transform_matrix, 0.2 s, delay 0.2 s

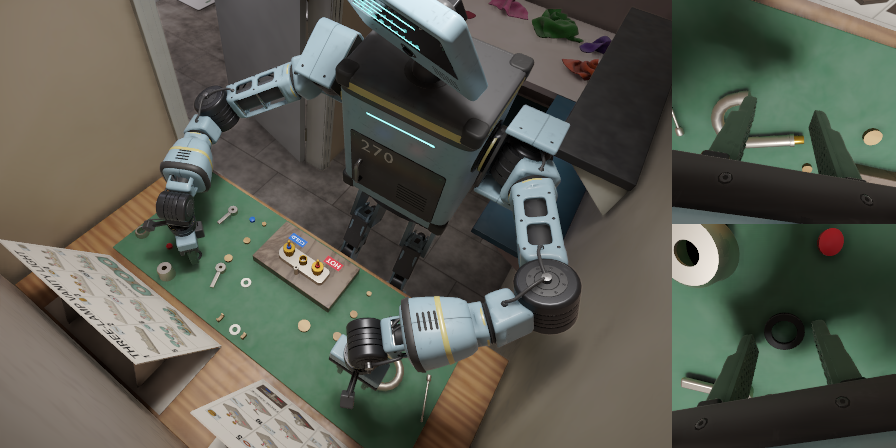R 475 -380 36, 0 0 -100, -59 -81 0, 51. L 522 186 143, 0 0 -100, 4 -100 0, 50. Base. Camera 785 244 1058, -51 -29 -81, -57 82 7
right matrix: 0.805 -0.593 0.004 0.475 -0.593 -0.805 -0.003 -0.380 0.005 0.000 -1.000 0.036; gripper: 0.051
left matrix: 0.999 0.043 0.005 0.522 0.043 -0.999 -0.004 0.186 0.004 0.004 -1.000 0.143; gripper: 0.050
base: 0.000 0.000 0.000

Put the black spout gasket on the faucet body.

right matrix: 0.805 -0.593 0.004 0.474 -0.593 -0.805 -0.003 -0.380 0.005 0.001 -1.000 0.023
left matrix: 0.999 0.043 0.004 0.522 0.043 -0.999 -0.004 0.186 0.004 0.004 -1.000 0.143
